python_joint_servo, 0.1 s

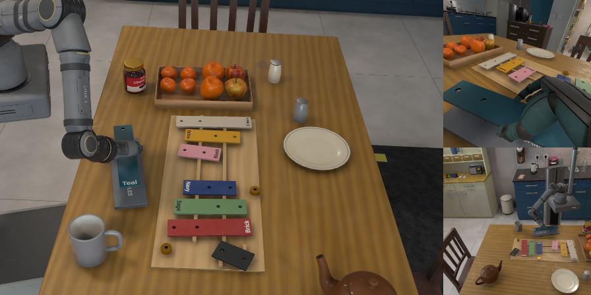R joints 36 60 -34 96 -94 -80 80, 360 -258 71, 4 59 -80, 100 -6 1, 31, tips 13 8 105, 13 67 105, 5 38 53. Torso joints 563. Base. Camera 271 -1371 1027, 23 73 -64, 96 -26 5
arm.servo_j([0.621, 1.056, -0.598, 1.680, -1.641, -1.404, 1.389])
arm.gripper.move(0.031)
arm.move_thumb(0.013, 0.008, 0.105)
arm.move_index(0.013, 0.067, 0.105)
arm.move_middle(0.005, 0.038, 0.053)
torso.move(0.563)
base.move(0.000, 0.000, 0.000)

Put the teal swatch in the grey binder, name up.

arm.servo_j([0.639, 1.111, -0.576, 1.649, -1.619, -1.390, 1.366])
arm.gripper.move(0.016)
arm.move_thumb(0.014, 0.031, 0.101)
arm.move_index(0.015, 0.045, 0.100)
arm.move_middle(0.005, 0.037, 0.053)
